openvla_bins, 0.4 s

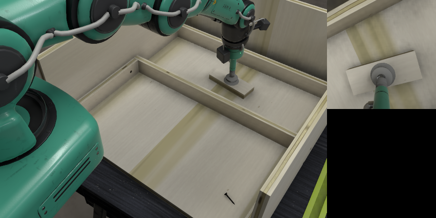R 204 -82 1059, 11 54 84, 53 68 -51, 40. Camera 737, -1 -69 -72

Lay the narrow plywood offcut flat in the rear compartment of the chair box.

129 127 129 127 127 129 255
